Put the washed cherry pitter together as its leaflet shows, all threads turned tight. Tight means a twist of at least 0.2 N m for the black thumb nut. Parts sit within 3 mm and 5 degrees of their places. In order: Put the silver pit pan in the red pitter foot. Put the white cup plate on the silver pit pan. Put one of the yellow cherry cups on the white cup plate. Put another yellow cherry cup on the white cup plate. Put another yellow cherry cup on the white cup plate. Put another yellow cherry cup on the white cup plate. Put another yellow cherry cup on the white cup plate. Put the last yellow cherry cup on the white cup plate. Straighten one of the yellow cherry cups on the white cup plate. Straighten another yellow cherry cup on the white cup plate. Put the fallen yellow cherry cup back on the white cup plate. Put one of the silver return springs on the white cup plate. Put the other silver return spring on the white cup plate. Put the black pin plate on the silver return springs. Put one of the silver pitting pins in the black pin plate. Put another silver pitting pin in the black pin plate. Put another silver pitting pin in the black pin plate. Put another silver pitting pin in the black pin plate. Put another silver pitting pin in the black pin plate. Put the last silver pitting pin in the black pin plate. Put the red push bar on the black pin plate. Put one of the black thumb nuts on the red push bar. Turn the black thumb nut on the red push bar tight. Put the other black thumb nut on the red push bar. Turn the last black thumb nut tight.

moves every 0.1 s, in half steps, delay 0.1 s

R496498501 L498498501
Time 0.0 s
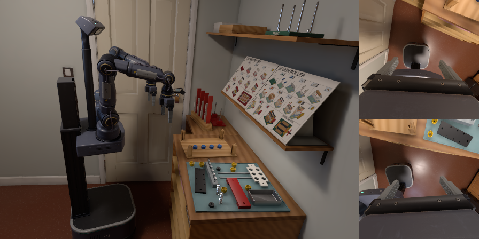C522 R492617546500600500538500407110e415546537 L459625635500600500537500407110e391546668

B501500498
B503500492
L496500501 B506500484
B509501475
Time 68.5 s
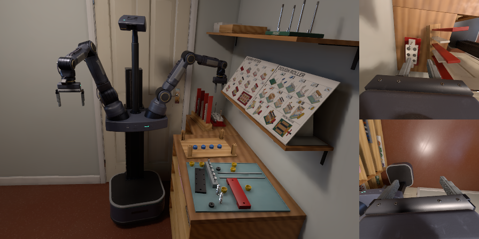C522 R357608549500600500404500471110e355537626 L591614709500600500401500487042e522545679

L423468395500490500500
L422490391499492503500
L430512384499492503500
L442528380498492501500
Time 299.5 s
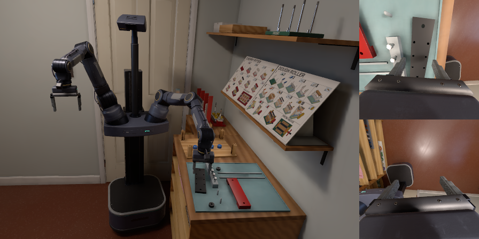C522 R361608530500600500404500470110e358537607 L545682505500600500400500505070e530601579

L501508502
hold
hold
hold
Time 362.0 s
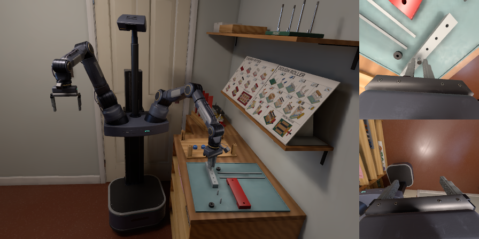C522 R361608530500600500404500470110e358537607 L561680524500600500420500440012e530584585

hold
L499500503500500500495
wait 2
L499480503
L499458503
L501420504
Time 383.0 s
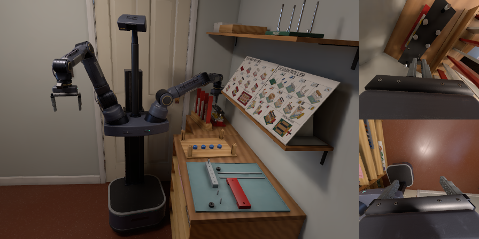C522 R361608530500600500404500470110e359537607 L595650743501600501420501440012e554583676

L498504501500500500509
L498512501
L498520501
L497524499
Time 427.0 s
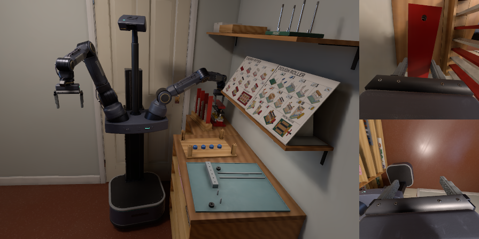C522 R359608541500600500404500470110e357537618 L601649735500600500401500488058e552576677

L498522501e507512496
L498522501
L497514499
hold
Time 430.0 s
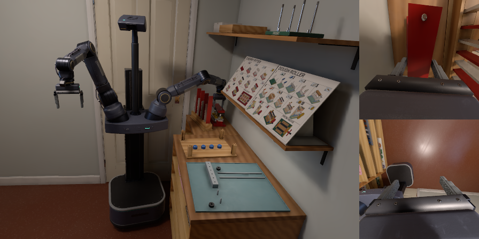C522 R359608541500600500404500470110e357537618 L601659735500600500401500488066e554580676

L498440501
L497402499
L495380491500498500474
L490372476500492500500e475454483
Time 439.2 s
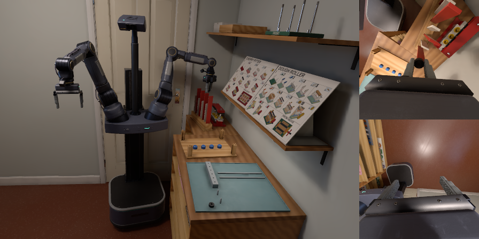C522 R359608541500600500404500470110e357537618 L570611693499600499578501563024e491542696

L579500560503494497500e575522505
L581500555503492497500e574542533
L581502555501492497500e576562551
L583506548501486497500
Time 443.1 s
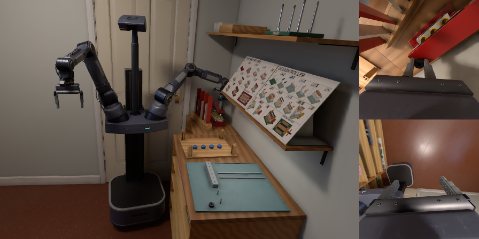C522 R359608541500600500404500470110e357537618 L604652711500600500562500578024e528573712

L498508501
L498502501
hold
hold
L497502499500520500500
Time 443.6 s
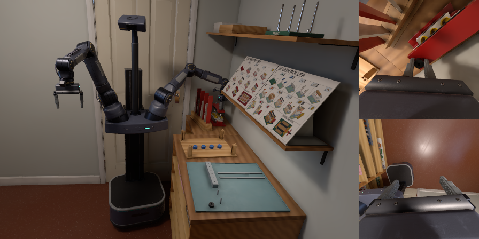C522 R359608541500600500404500470110e357537618 L604653711500600500562500578024e528573712

L497502499500546500500
L497502499500576500500
L497502499500596500500
L496502499500606500500
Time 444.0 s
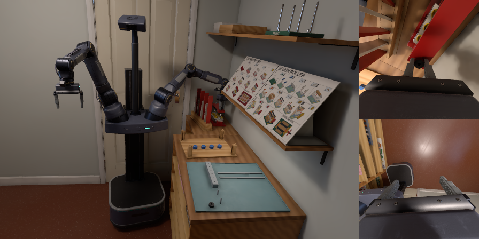C522 R359608541500600500404500470110e357537618 L604653711500600500592500540024e528575714

L496502499500608500500
L496502499500610500500
L496502499500610500500
L496502499500610500500
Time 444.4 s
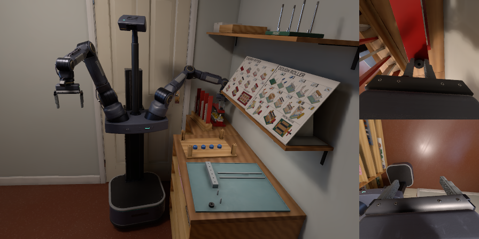C522 R359608541500600500404500470110e357537618 L604653711501600500596499472024e527578717

L496502499501608502500
L496502499501610502500
L494502500500610500500
L494502500500608500500e497526516
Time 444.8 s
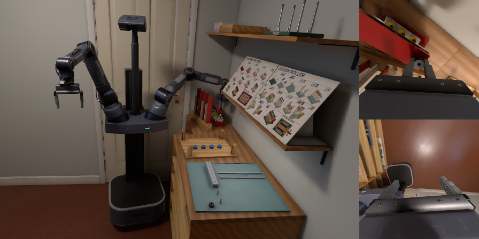C522 R359608541500600500404500470110e357537618 L604653711501600500540499408024e527583720

L494502500501608502500
L494502500501610502500
L494502500500612500500
L494502500502610499500
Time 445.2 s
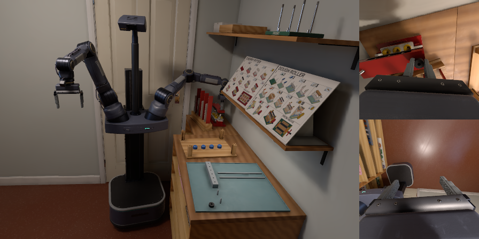C522 R359608541500600500404500470110e357537618 L604653711501600499463499407024e526588722

L494502502502610499500
L494502502501612502500
L494502502501610502500
L494502502502610499500
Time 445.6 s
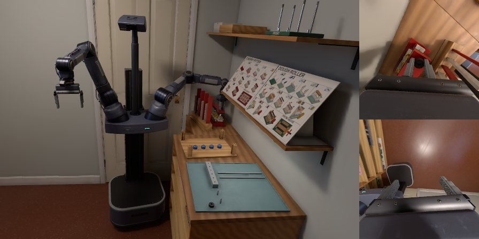C522 R359608541500600500404500470110e357537618 L604653711500600499413500451024e526590723

L494502502502610499500e499520509
L494502502503608501500
L494502502501608502500
L496502501500608500500
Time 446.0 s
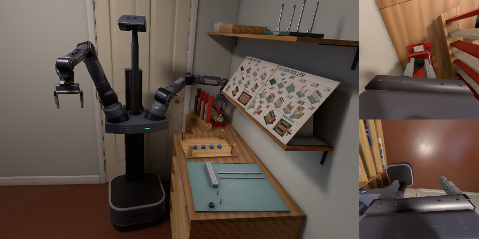C522 R359608541500600500404500470110e357537618 L604653711500600500407501536024e526594725

L496502501500610500500
L496502501500610500500
L496502501500606500511e500518506
L496502501500586500500
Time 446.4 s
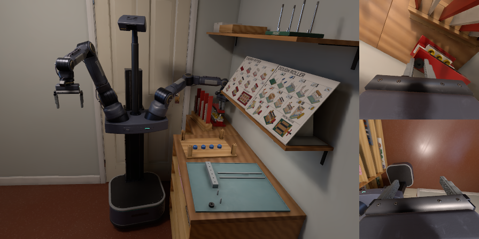C522 R359608541500600500404500470110e357537618 L604653711500600499459501591024e527596725

L496502501500562500500
L496502501500514500500
L498500501500468500500
L498498501500428500500
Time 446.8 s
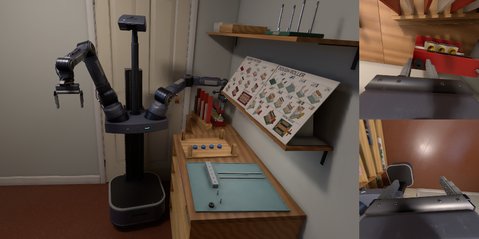C522 R359608541500600500404500470110e357537618 L603654711500600499473501596035e527597726

L500496500500406500500
L500498500500396500500e499494498
L500498500500392500500
L497498499500392500500
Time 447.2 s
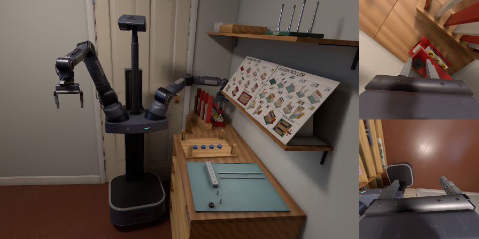C522 R359608541500600500404500470110e357537618 L604654711500600499422501562035e526595725

L497498499500392500500
L497498499500392500500
L500498500500394500500
L498498501500392500500e503490495
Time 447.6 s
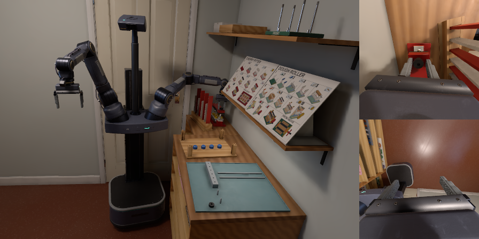C522 R359608541500600500404500470110e357537618 L603653711500600500402500479035e526591724

L498498501498394501500
L498500501498392501500
L500498500500392500500
L499498498500392500500
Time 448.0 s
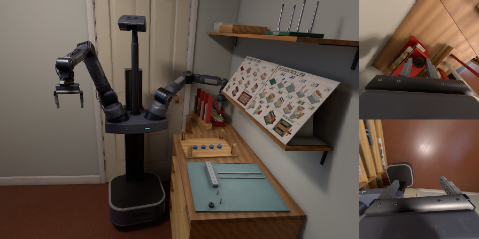C522 R359608541500600500404500470110e357537618 L604654711500600500445500417035e526589723

L497498499500392500500
L498498501500394500500
L498498501498394501500
L499498498498394501500e502488493
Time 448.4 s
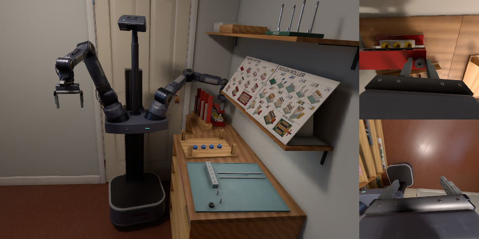C522 R359608541500600500404500470110e357537618 L604654711500600500520500402035e526584721

L497498499500392500500
L497500499500394500500
L498498501500394500500
L500498500500394500500
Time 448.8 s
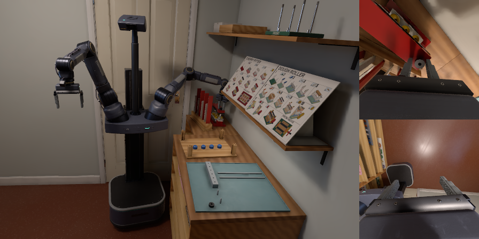C522 R359608541500600500404500470110e357537618 L603654711500600500577500436035e527582719

L500498500500392500500
L498498501500394500500
L498498501500392500500
L498498501500392500500
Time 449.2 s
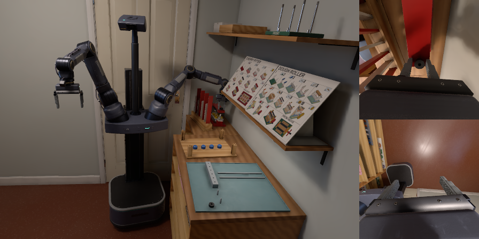C522 R359608541500600500404500470110e357537618 L604654711500600500600500509035e527578716

L498498501499398498479
L499498498499416498500e500490494
L497498499500438500500
L498498501500466500500
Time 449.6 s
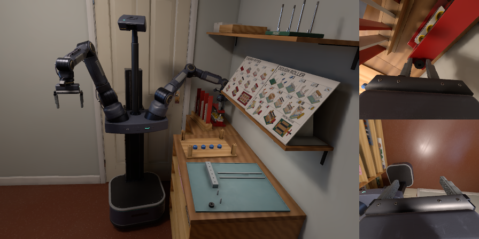C522 R359608541500600500404500470110e357537618 L604654711500600500572500569033e528574713

L498498501500488500500
hold
hold
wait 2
L496498499500522500500
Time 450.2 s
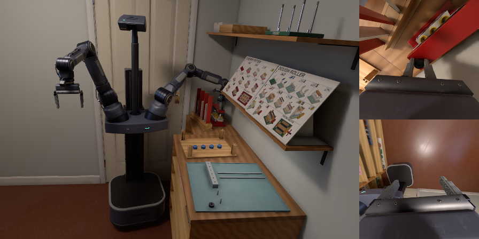C522 R359608541500600500404500470110e357537618 L604654711500600500565500576025e528574713

L496498499500546500500
L496498499500574500500
L496498499500596500500
L496498499500606500500
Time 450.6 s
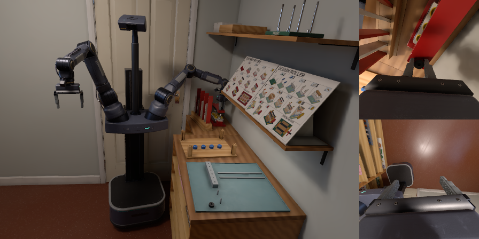C522 R359608541500600500404500470110e357537618 L604654711501600500593500536025e527576715

L496498499500608500500
L496498499500608500500
L496498499500610500500
L496498499500610500500
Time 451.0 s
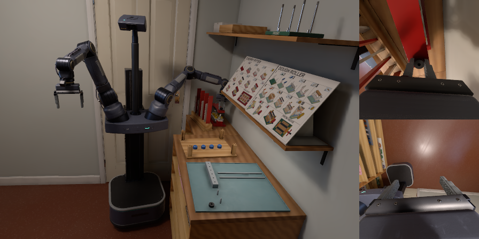C522 R359608541500600500404500470110e357537618 L604654711500600500592499461025e527580718

L496498499500608500500
L496498499500608500500
L496498499500608500500
L494498500500610500500
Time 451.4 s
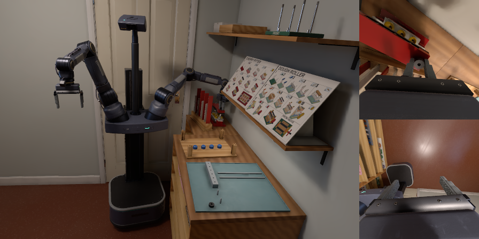C522 R359608541500600500404500470110e357537618 L604654711500600500538499407025e527584720

L494498500500608500500
L494500500502608499500e498526513
L494500500502610499500
L494500500500610500500
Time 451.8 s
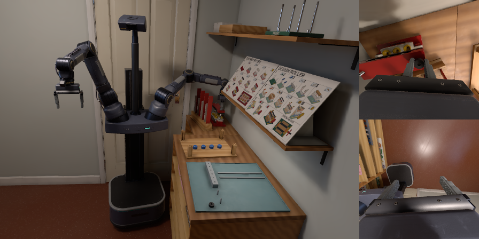C522 R359608541500600500404500470110e357537618 L604654711501600500462500408025e526588723

L494500502501608502500
L494500502501610502500
L494500502502610499500
L494500502502610499500
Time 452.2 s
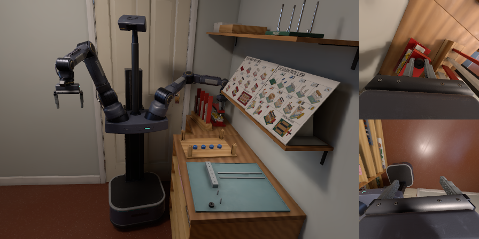C522 R359608541500600500404500470110e357537618 L604654711500600499412500452025e526591724

L494500502502610499500
L496500501500610500500
L496500501501608502500e501518504
L496500501502606499500
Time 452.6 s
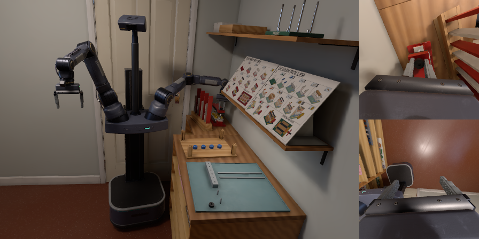C522 R359608541500600500404500470110e357537618 L604654711500600499408500539025e527594725

L496500501502606499500
L496500501500606500500
L496500501500606500510
L496500501500586500500e501514504
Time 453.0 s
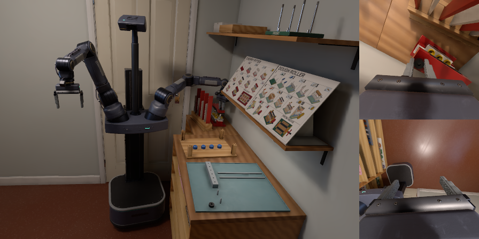C522 R359608541500600500404500470110e357537618 L604654711500600499460501592025e527596725

L496500501500560500500
L496500501500512500500
L496500501500466500500
L497498499500428500500
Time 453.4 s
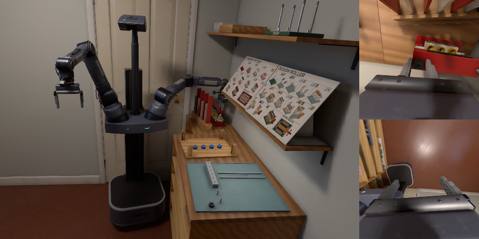C522 R359608541500600500404500470110e357537618 L603654711500600499478501598035e527598726

L499498498500406500500
L500498500500396500500e501494497
L498498501500392500500
L497498499500394500500
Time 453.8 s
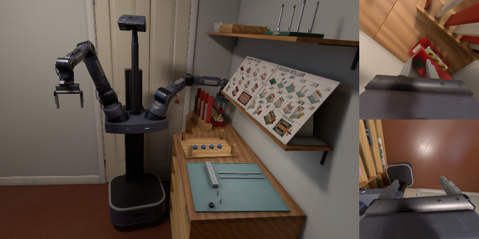C522 R359608541500600500404500470110e357537618 L603654711500600500416501554035e526595725

L497498499500394500500
L500498500498394501500
L500498500498390501500
L500498500500392500500e501490496
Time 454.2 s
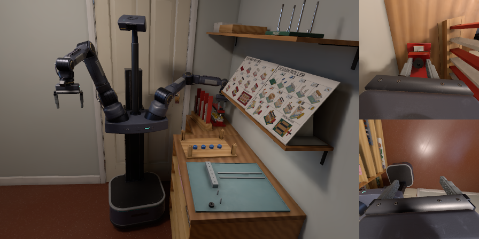C522 R359608541500600500404500470110e357537618 L604654711500600499402500480035e526592724

L497498499500392500500
L497498499500394500500
L498498501500392500500
L500498500498392501500
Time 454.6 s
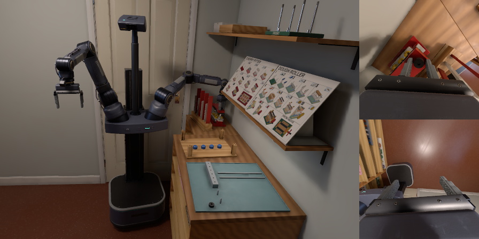C522 R359608541500600500404500470110e357537618 L603654711500600500445500417035e526589723

L498498501498392501500
L497498499500394500500
L497498499500394500500e502486493
L498498501500394500500
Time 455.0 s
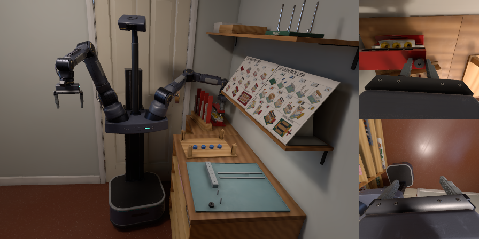C522 R359608541500600500404500470110e357537618 L603654711500600500510500401035e526586721

L500498500498392501500
L500498500500392500500
L498500501500394500500
L497498499500392500500
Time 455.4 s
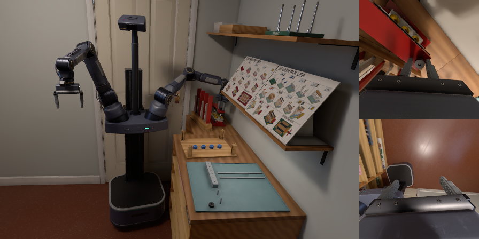C522 R359608541500600500404500470110e357537618 L604654711500600500577500436035e527583719

L497498499500392500500
L498498501500392500500
L498498501500392500500e501488491
L500498500500394500500
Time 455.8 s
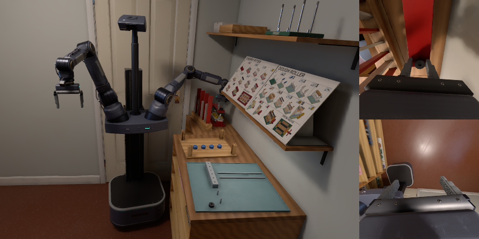C522 R359608541500600500404500470110e357537618 L603654711500600500598500519035e527578716

L499498498500398500479
L500498500499416498500
L498498501499438498500
L496498501500464500500
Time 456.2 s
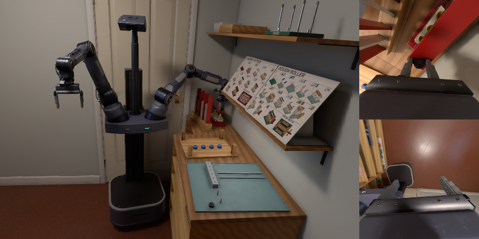C522 R359608541500600500404500470110e357537618 L604654711500600500572500569034e528575714

hold
hold
hold
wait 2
L497498499500522500500
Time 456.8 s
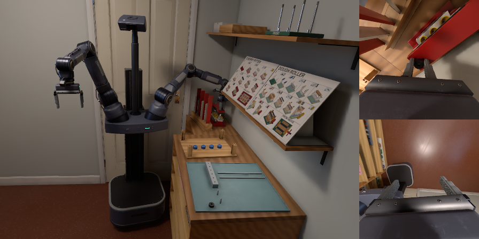C522 R359608541500600500404500470110e357537618 L604654711500600500565500576026e528574713

L497498499500548500500
L497498499500574500500
L497498499500594500500
L497498499500606500500
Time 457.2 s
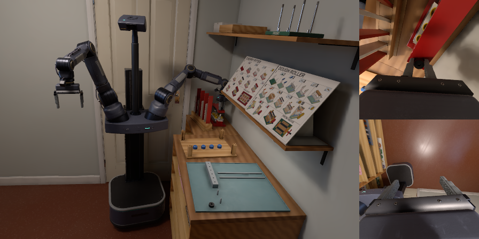C522 R359608541500600500404500470110e357537618 L604654711500600500593500536026e527577716

L497498499500608500500
L496498499500606500500
L496498499500608500500
L496498499500610500500
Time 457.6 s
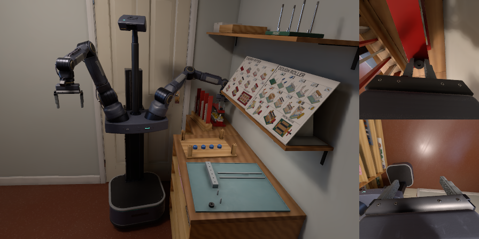C522 R359608541500600500404500470110e357537618 L604654711500600500592500461026e527581718

L495498497500610500500
L495498497500608500500
L494498500500606500500
L494498500500606500500
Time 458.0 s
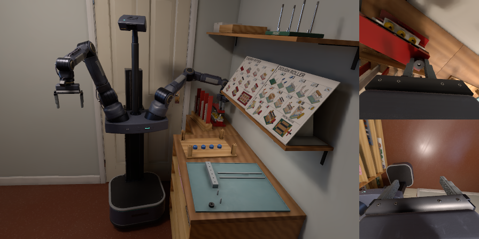C522 R359608541500600500404500470110e357537618 L604654711500600500546500411026e527583720

L494500500500610500500e498524513
L494500500500608500500
L494500500501610502500
L494500500501608502500
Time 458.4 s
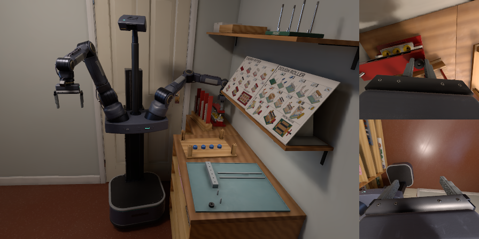C522 R359608541500600500404500470110e357537618 L604654711501600500471500404026e526588722

L494500502500608500500
L494500502500608500500
L494500502502608499500
L494500502502608499500e499520509
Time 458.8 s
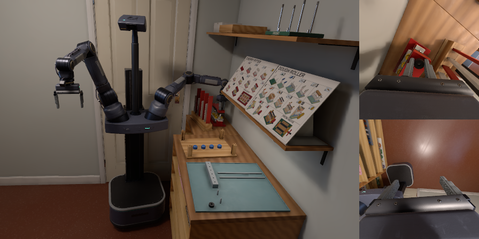C522 R359608541500600500404500470110e357537618 L604654711500600499408500462026e526591724

L494500502502608499500
L494500502502606499500
L495500504502606499500
L497500503500608500500
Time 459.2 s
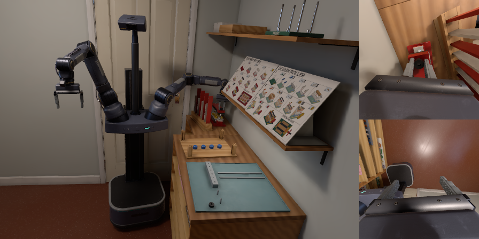C522 R359608541500600500404500470110e357537618 L604654711500600500404500529026e527594725

L497500503500606500500
L497500503500608500500e499518504
L496500501502604499510
L496500501499586498509
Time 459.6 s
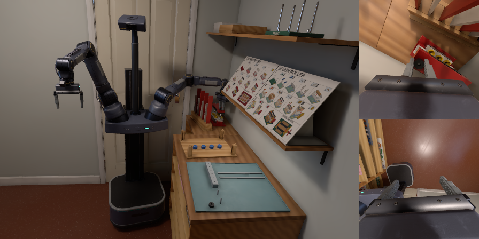C522 R359608541500600500404500470110e357537618 L604654711500600500460500592026e527597726

L496500501500560500500
L496500501500514500500
L498500501500468500500
L498498501500428500500
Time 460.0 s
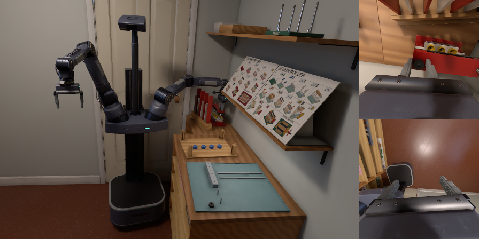C522 R359608541500600500404500470110e357537618 L603654711500600500478500598035e527598726

L500496500500404500500e501494497
L500498500500394500500
L499500498500392500500
L497498499500390500500
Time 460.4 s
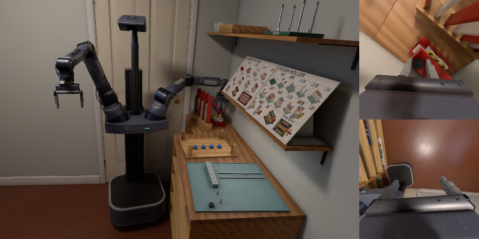C522 R359608541500600500404500470110e357537618 L604654711500600500416500554035e527596725

L498498501500394500500
L498498501500392500500
L499498498500392500500e501492497
L497498499500394500500
